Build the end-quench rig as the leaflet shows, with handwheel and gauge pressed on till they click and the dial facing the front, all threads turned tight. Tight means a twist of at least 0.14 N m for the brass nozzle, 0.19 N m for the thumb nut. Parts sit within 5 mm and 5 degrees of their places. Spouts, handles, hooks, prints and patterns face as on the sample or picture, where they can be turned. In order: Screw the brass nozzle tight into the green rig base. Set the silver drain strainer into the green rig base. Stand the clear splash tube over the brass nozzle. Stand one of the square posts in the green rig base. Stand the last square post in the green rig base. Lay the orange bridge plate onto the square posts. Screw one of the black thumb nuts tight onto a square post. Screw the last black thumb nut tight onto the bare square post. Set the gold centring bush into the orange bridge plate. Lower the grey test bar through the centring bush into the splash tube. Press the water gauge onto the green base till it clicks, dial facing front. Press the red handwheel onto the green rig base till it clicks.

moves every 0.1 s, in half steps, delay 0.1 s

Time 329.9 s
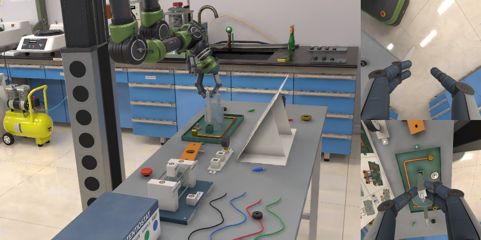C518 R523615683499600500409499542008t500487645i512514647m488512646e454556623 L511622818500600500470500595038t500529645i512473646m488473647e470556728

R499500498501512502500
R499500498501510502500
R499500498501510502500
R501500498501510502500
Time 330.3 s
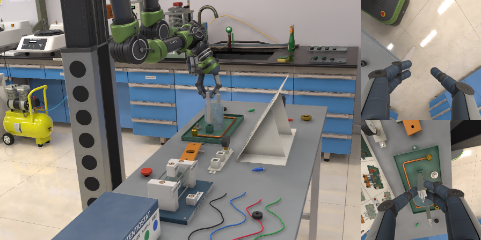C518 R524615683497600501412497548008t500487645i512514647m488512646e455556624 L511622818500600500470500595038t500529645i512473646m488473647e470556728

hold
hold
hold
hold
hold
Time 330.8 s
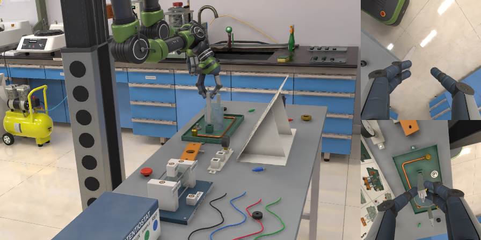C518 R524616682496600502414496551008t500487645i512514647m488512646e455556624 L511622818500600500470500595038t500529645i512473646m488473647e470556728

hold
R498508499
R498518499
R498522499
R498520499
R498526499
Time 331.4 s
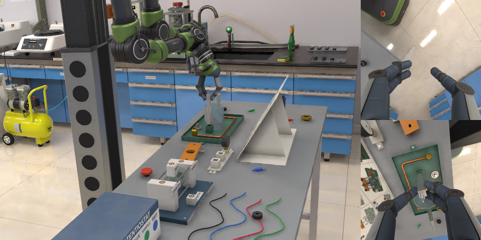C518 R524618683496600502414496551008t500487645i512514647m488512646e456556625 L511622818500600500470500595038t500529645i512473646m488473647e470557728

R496536499
R497542497
R497538497502500499500
R499524498
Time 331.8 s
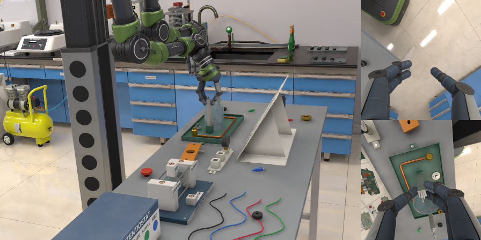C518 R524624683496600502414496551008t500487645i512514647m488512646e456556625 L511622818500600500470500595038t500529645i512473646m488473647e470556728

hold
R498502499
hold
hold
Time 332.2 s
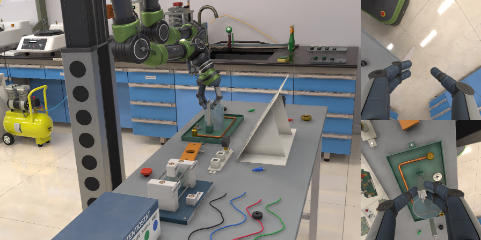C518 R524627683496600503414496551008t500487645i512514647m488512646e456556625 L511622818500600500470500595038t500529645i512473646m488473647e470556728

Rt500502500i500498499m500499500 L500488492500502500500
Rt500499500i500499500m500501500 L506478481500506500500
Rt500498500i500502500m500502500 L516476453500512500500
R497494497t500497500i500503500m500503500 L529484423500520500500
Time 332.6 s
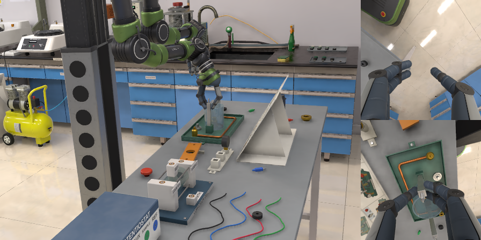C518 R524627683496600503414496551009t500487646i512514647m488512646e456556625 L511620817500600500471500596038t500529645i512473646m488473647e470557727

R497478497t500496500i500504500m500504500 L538494401501526498500
R497460497t500494500i500506500m500506500 L540502393501530498500
R497440495i500504500 L536508402501528498500
R495432490500498500500t500496500i500502500 L531510417500524500500
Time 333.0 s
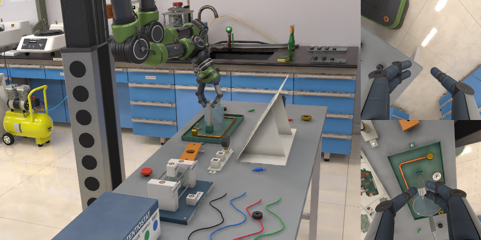C518 R524624683496600503414496551017t500483646i512518647m488516646e456556624 L517619803500600501484499599038t500529645i512473646m488473647e464556719

R482444457498494499500t500490500i500509500m500510500 L522512442498516499500
R467466421498488499500t500482500i500517500m500518500 L514512460498510499500
R455498391499484498500t500480500i500519500m500520500
R451518379499482498500 L500504487
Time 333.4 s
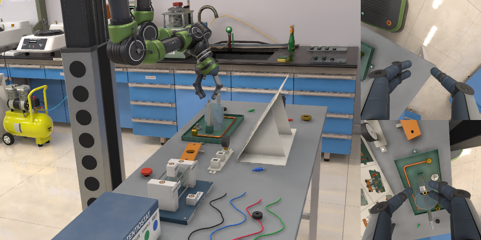C518 R522615677497600502413496549037t500472646i512527647m488526647e451556619 L521621791500600500495500600038t500529645i512473646m488473647e458556716

R447536376499482498500 L497500495
R449544378499480498500
R448552380499480498500
R451556383499480498500
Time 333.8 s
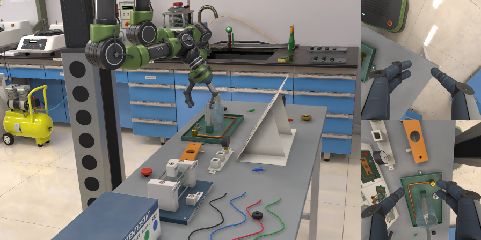C518 R513619656498600501408497539064t500459646i512540647m488540646e436555604 L522622790500600500496500600038t500529645i512473646m488473647e458556716

R452562388499480498500
R456568395499482496500
R463574414499484496500
R473574438499488498500
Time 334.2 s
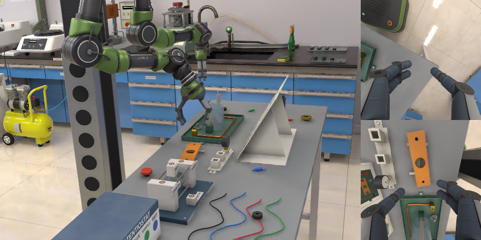C518 R506630637499600501404498528065t500458646i512540647m488540646e419550597 L522622790500600500496500600038t500529645i512473646m488473647e458556716

R484564464
R493548483
R497528495
hold
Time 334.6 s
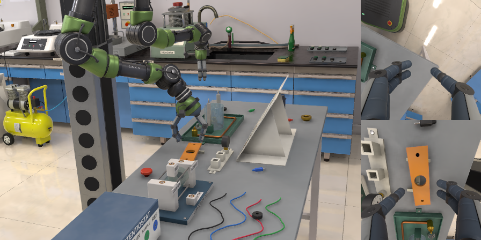C518 R502641629499600500403499523065t500458646i512540647m488540646e414549600 L521622790500600500496500600038t500529645i512473646m488473647e458556716

hold
R500500500
hold
hold
hold
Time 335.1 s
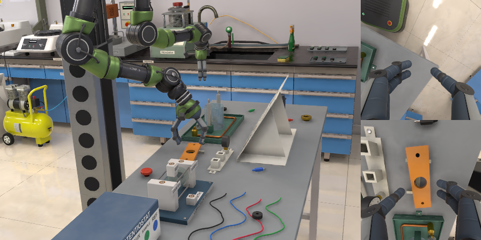C518 R502643629500600500403500523065t500458646i512540647m488540646e415549600 L522622790500600500496500600038t500529645i512473646m488473647e458556716

hold
L501500498
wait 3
R498512499
R500528500
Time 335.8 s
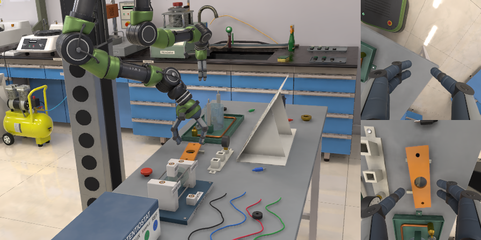C518 R502643629500600500403500523065t500458646i512540647m488540646e415549600 L522622790500600500496500600038t500529645i512473646m488473647e458556716

R500542500
R500550500501500498500
R500546500
R498538499t500504500i500496500m500496500
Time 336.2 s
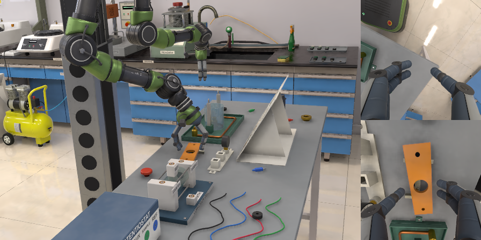C518 R502650629500600500403500523065t500458646i512540647m488540646e417550601 L522622790500600500496500600038t500529645i512473646m488473647e458556716

R498524499t500505500i500495500m500495500
Rt500505500
Rt500505500i500495500m500495500
Rt500505500i500495500m500495500
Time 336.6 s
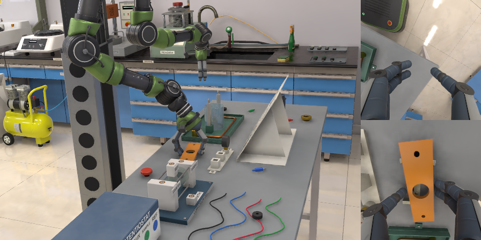C518 R502654629500600500403500523056t500463646i512536647m488536646e419551602 L522622790500600500496500600038t500529645i512473646m488473647e458556716

R500500500t500505500i500495500m500495500
Rt500505500i500495500m500495500
Rt500500499i500499500m500499500
Rt500506499i500495499m500496500
Rt500512497i500491498m500492498
Rt500517496i500488497m500488498
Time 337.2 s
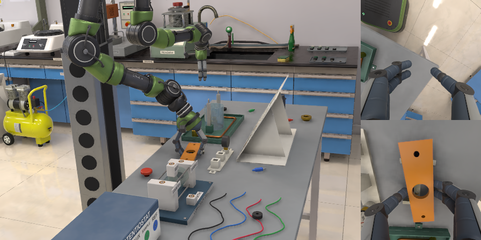C518 R502654629500600500403500523047t500467645i512531647m488531647e419551602 L522622790500600500496500600038t500529645i512473646m488473647e458556716

Ri500488497
Ri500487497m500488497
R498490499
R498472499
R499444502
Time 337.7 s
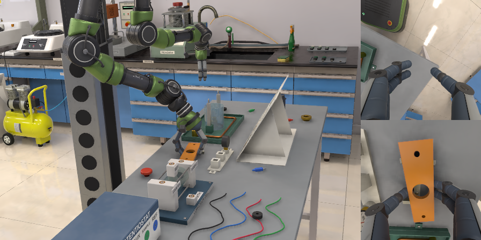C518 R502653629500600500403500523046t500468645i512531647m488531646e419551602 L522622790500600500496500600038t500529645i512473646m488473647e458556716

R502416507500502500500
R506394521
R512384537500504500500
R519384556500504500500
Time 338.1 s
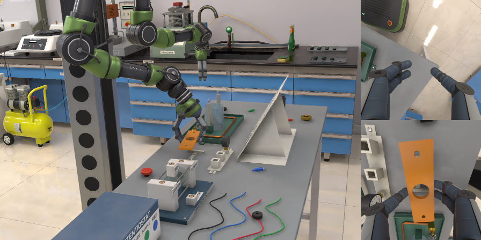C518 R503639631501600500403500524046t500468645i512531647m488531646e415549599 L522622790500600500496500600038t500529645i512473646m488473647e458556716

R526394573500506500500
R532408587499506502500
R537422601499506502500
R540434610499506502500
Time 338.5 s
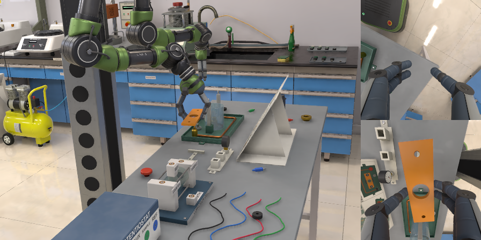C518 R507622643500600500404500527046t500468645i512531647m488531646e421550596 L522622790500600500496500600038t500529645i512473646m488473647e458556716

R542446617500506500500
R544454619500508500500
R543460621
R545464622500506500500
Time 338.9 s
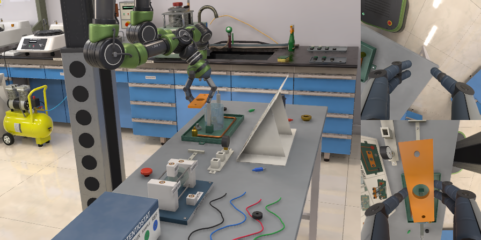C518 R515613663500600499405500531046t500468645i512531647m488531646e437555604 L522622790500600500496500600038t500529645i512473646m488473647e458556716

R545468622500506500500
R545474622502506501500 L498498499
R543480621502506501500
R540496610
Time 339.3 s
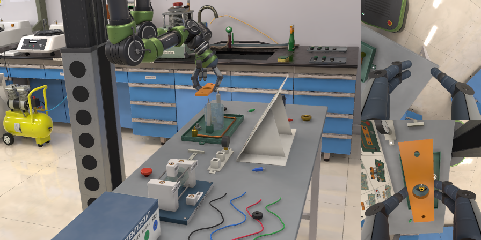C518 R523608684500600499406500534046t500468645i512531647m488531646e452556620 L522622790500600500496500600038t500529645i512473646m488473647e458556716

R532518589500504500500
R522532559
R510536530
R502528509
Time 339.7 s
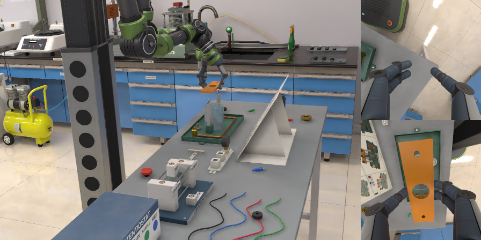C518 R529611698500600499407500536046t500468645i512531647m488531646e462554634 L522622790500600500496500600038t500529645i512473646m488473647e458556716

hold
hold
hold
hold
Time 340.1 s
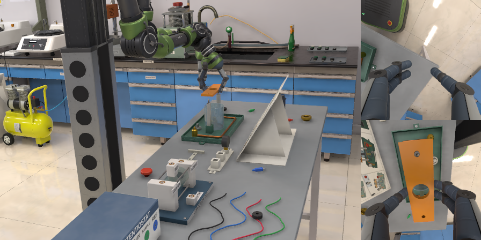C518 R529614699500600499407500536046t500468645i512531647m488531646e462553635 L522622790500600500496500600038t500529645i512473646m488473647e458556716

hold
R499506498
R499514496502502499500
R499518496
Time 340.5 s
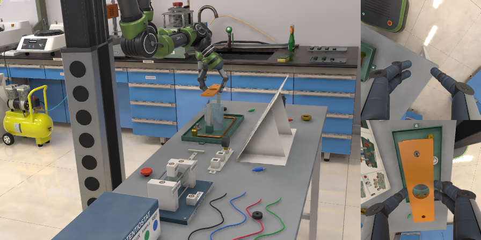C518 R529615699500600499407500536046t500468645i512531647m488531646e462553635 L522622790500600500496500600038t500529645i512473646m488473647e458556716

R499516498
R498516499
R498520499
R498524499
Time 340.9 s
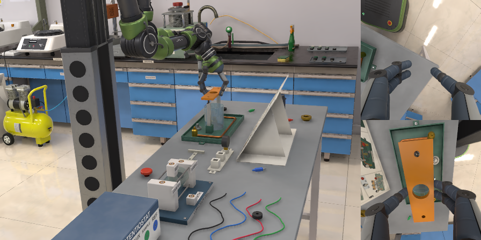C518 R529618699500600500407500537046t500468645i512531647m488531646e462553635 L522622790500600500496500600038t500529645i512473646m488473647e458556716

R499524498
R499516498
hold
hold
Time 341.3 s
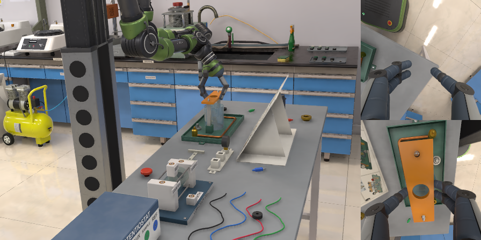C518 R529622699500600500407500537046t500468645i512531647m488531646e463553636 L522622790500600500496500600038t500529645i512473646m488473647e458556716

hold
Rt500508499i500493499m500494499 L505490491500502500500
Rt500501500i500499500m500499500 L514486481500506500500
Rt500498500i500502500m500501500 L538496457501516498500
R497494497t500497500i500503500m500503500 L557518434501524498500
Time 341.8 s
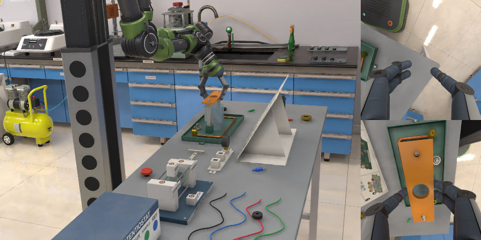C518 R530622699500600500407500537048t500467645i512532647m488532646e463553636 L523621788500600500498500600038t500529645i512473646m488473647e458556716

R496478493t500497500i500504500m500504500 L573538415500532500500
R494462484500502500500t500493500i500508500m500508500 L579550411500538500500
R492452450500504500500 L578558413500540500500
R486452412500506500500i500505500 L572566419499538498500
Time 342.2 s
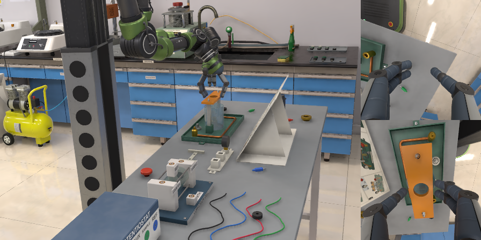C518 R529618697500600501407500537058t500462645i512537647m488537646e462554635 L536627775499600501517499599038t500529645i512473646m488473647e457556718

R484462380500506500500 L555574435499532498500
R482474365498508499500t500505500i500495500m500495500 L537576453499526498500
R486484358498508499500t500512500i500488500m500488500 L518564474
R492492358498510499500t500512500i500488500m500488500 L508548488498508499500
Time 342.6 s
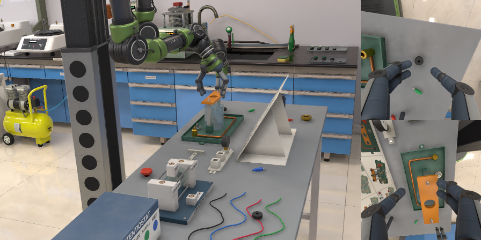C518 R527612678500600500409500541060t500461645i512538647m488538646e454556622 L545640764500600501535499594038t500529645i512473646m488473647e461556722

R499496358500510500500t500502500i500498500m500498500 L501526498
R505500357500510500500t500507499i500494499m500494499
R513500358498510499500t500501500i500498500m500499500
R521502358498510499500t500508499i500493499m500493499
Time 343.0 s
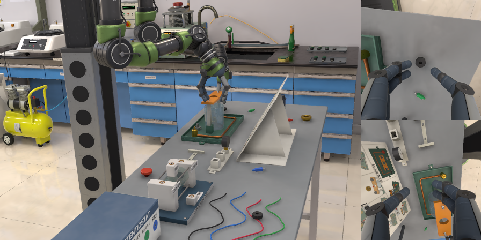C518 R527612654500600501411500546042t500470645i512530647m488530646e443556611 L546644764500600500537500593038t500529645i512473646m488473647e463556723

R531502361498510499500t500500501i500498500m500498500
R539502363498508499500t500504499i500497499m500497499
R548502366498508499500t500498501i500501501m500501501
R554506368498510499500i500501500
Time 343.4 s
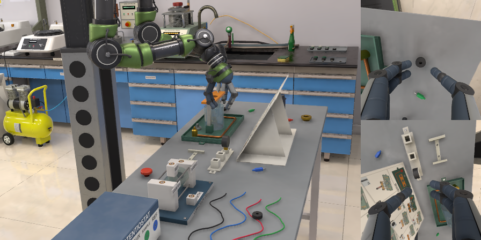C518 R532612630499600501414499551035t500474645i512526646m488526646e436556611 L546644764500600500536500593038t500529645i512473646m488473647e463556723

R559512372498510499500m500501501
R562518377498508499500t500499500
R558526390498506499500
R550534409499506498500
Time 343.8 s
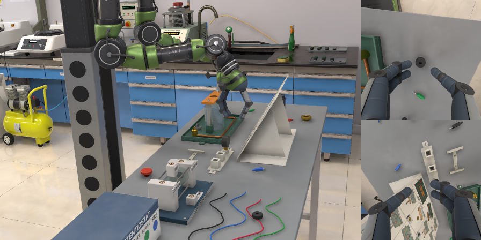C518 R542615609499600501417499555038t500472646i512527646m488527647e440556615 L546644764500600500536500593038t500529645i512473646m488473647e463556723

R533536439
R519534466499504498500
R506522485498502499500
hold
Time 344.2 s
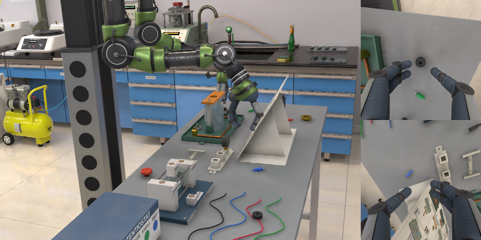C518 R548621598500600501418499557038t500472645i512527646m488527647e447557616 L546644764500600500536500593038t500529645i512473646m488473647e463556723

hold
hold
L500512500
L500526500
L500542500
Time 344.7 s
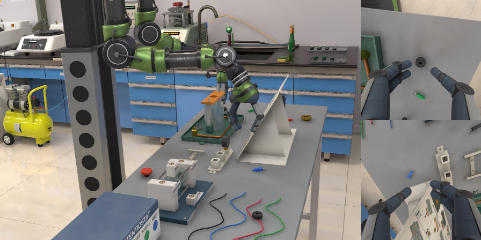C518 R548621598500600500418500558038t500472645i512527646m488527647e448557616 L546645764500600500536500593038t500529645i512473646m488473647e463556723

L500548500501502498500
L502544501
L500536500t500496500i500504500m500504500
L498522499t500495500m500505500
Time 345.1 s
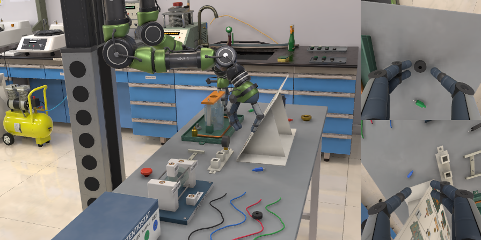C518 R548621598500600500418500558038t500472645i512527646m488527647e448557616 L546652764500600500537500593038t500529645i512473646m488473647e466557724

L498512499i500504500m500505500
Lt500495500i500504500m500505500
Lt500495500i500504500m500505500
Li500504500m500505500
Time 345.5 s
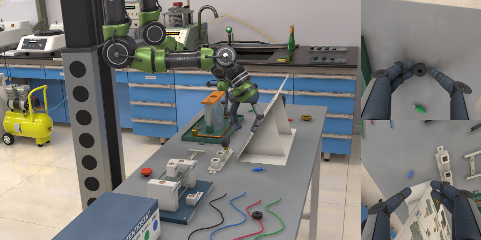C518 R548621598500600500418500558038t500472645i512527646m488527647e448557616 L546655764501600500537500593029t500524645i512477646m488477646e468557724

Lt500495500i500504500m500505500
Lt500495500i500504500m500505500
Lt500501500i500504500m500505500
Lt500498499i500501499m500501499
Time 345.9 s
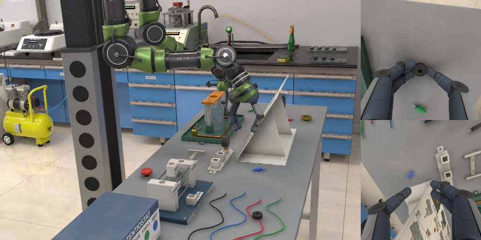C518 R548621598500600500418500558038t500472645i512527646m488527647e448557616 L546655764501600500537499593021t500520646i512481647m488482647e468557724

Lt500495498i500503499m500503499
Lt500493498
hold
L498490499t500495499i500503499m500503499
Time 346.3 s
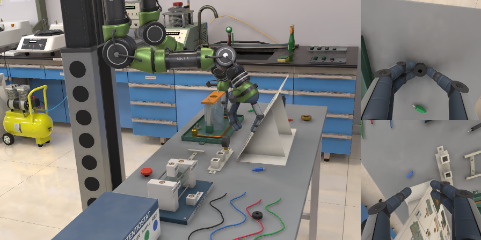C518 R548621598500600500418500558038t500472645i512527646m488527647e448557616 L546655764501600500537500593019t500519645i512482646m488483646e468557724

L496472499
L496446486i500504499
L491420466
L486406442
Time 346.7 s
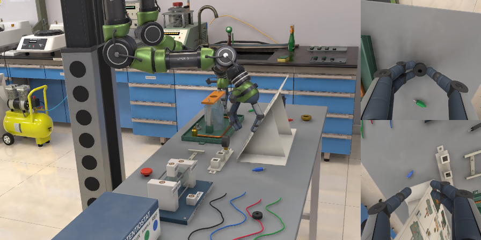C518 R548621598500600500418500558038t500472645i512527646m488527647e448557616 L546650763501600500537500593019t500519645i512481646m488483646e466557724

L482400421
L478404406
L476410397
L476414391
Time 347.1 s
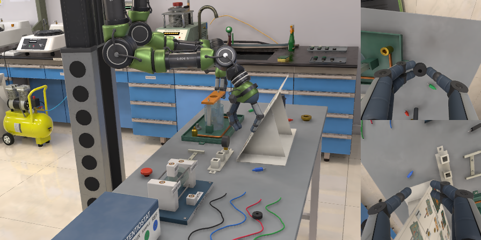C518 R548621598500600500418500558038t500472645i512527646m488527647e448557616 L543634750501600501537499593019t500519645i512481646m488483646e455556722

L477418389
L475420388
L475422388
L475430394
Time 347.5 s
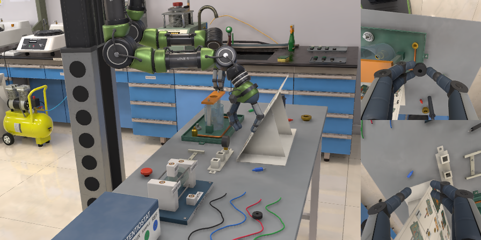C518 R548621598500600500418500558038t500472645i512527646m488527647e448557616 L539620731501600501537499593019t500519645i512481646m488483646e448554727

L479442404
L482466426
L490494455
L496512480
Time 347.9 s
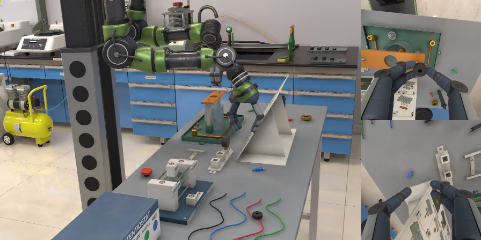C518 R548621598500600500418500558038t500472645i512527646m488527647e448557616 L536611716501600501537499593019t500519645i512481646m488483646e449554732

L497514495
hold
hold
hold
